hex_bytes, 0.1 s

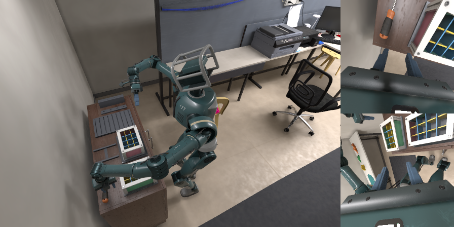R -219 801 856, 9 75 -66, -30 65 70, 46. L -348 1019 401, 0 100 0, 89 0 45, 44. Base. Camera 1975, 0 72 69, 100 1 0

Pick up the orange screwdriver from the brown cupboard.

80080080080080080094C8008008008008008009A27FC8A9797
